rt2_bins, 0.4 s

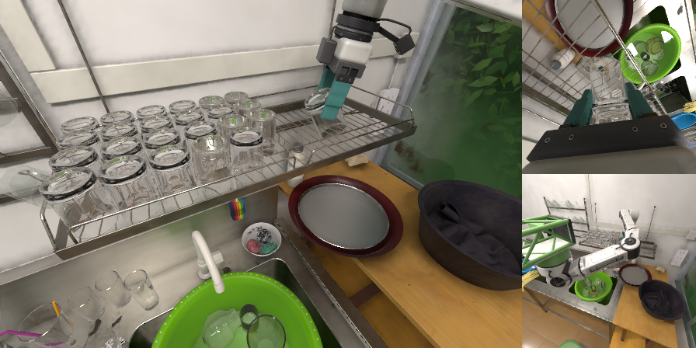R 924 -71 837, 7 17 -98, -97 25 -2, 59. Base. Head -15 38. Camera 526 172 1010, 76 -21 -62, -26 -97 0

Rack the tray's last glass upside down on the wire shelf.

0 114 157 123 178 115 101 122 128 128 128 128 128
